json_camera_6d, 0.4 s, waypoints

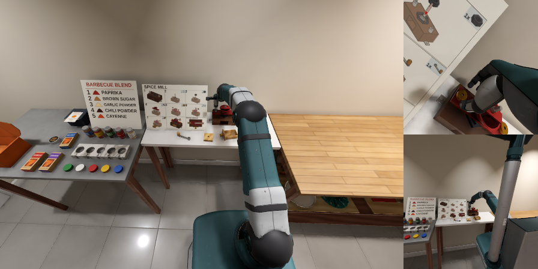R 92 -185 993, -7 65 76, 1 -76 65, 21, tips 12 21 124, 15 70 126, 7 43 74. Base. Head 0 49. Camera 747, 0 -66 -75
{"arm": {"position": [0.092, -0.185, 0.993], "rotation": [-0.998, -0.049, -0.047, 0.007, -0.761, 0.649], "gripper": 0.021, "thumb": [0.012, 0.021, 0.124], "index": [0.015, 0.070, 0.126], "middle": [0.007, 0.043, 0.074]}, "base": [0.000, 0.000, 0.000], "head": [0.002, 0.855]}

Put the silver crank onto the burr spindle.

{"arm": {"position": [0.077, -0.153, 0.928], "rotation": [-0.997, -0.007, -0.076, -0.042, -0.785, 0.618], "gripper": 0.020, "thumb": [0.014, 0.022, 0.125], "index": [0.015, 0.071, 0.126], "middle": [0.007, 0.043, 0.074]}, "base": [0.000, 0.000, 0.001], "head": [0.001, 0.853]}
